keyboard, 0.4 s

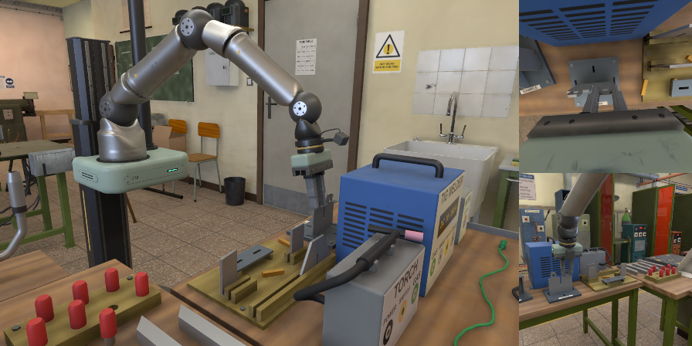R 142 262 780, 16 98 -14, -64 0 -77, 22. Camera 354, 0 24 97, 100 -1 0

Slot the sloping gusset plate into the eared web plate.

> a1 r25 s3 z11
